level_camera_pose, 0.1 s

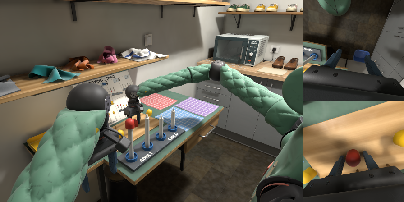R -105 623 1023, 0 100 0, -67 0 -74, 57. L -132 383 370, 0 100 0, -68 0 -74, 71. Base. Camera 645, 0 42 91, 100 0 0
R474656506500600500433500426057 L467596342500600500432500426071 B500500500

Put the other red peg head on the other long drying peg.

R474656506500600500433500426050
